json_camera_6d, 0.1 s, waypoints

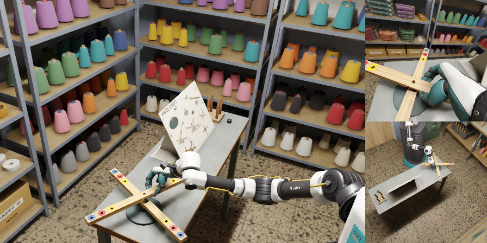R -122 276 1346, -41 88 23, -58 -45 68, 26, tips 15 26 124, 24 66 125, 6 67 124, -10 43 56, -22 42 51. Base. Camera 1044, 6 -85 -52
{"arm": {"position": [-0.122, 0.276, 1.346], "rotation": [-0.707, -0.142, -0.692, -0.578, -0.447, 0.682], "gripper": 0.026, "thumb": [0.015, 0.026, 0.124], "index": [0.024, 0.066, 0.125], "middle": [0.006, 0.067, 0.124], "ring": [-0.010, 0.043, 0.056], "little": [-0.022, 0.042, 0.051]}, "base": [0.000, 0.000, 0.000]}

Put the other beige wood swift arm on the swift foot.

{"arm": {"position": [-0.123, 0.273, 1.348], "rotation": [-0.664, -0.120, -0.738, -0.636, -0.428, 0.642], "gripper": 0.011, "thumb": [0.019, 0.062, 0.109], "index": [0.021, 0.049, 0.119], "middle": [0.005, 0.050, 0.117], "ring": [-0.011, 0.043, 0.055], "little": [-0.021, 0.041, 0.051]}, "base": [0.000, 0.000, 0.000]}
